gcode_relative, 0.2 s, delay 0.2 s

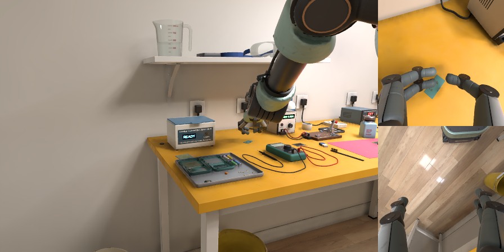R 545 -237 -6, 0 0 -100, 0 100 0, 126, tips 0 -75 146, 12 74 147, -12 74 147. L 740 466 41, 56 19 -81, 31 -95 -1, 16, tips 0 17 130, 12 -16 130, -12 -16 131. Camera -399 257 327, 89 41 -22, 42 -91 -1

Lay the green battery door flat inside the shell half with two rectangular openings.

T2 G91 G1 X0.0 Y0.0 Z0.0 A0.0 B0.0 C0.0 S15.4
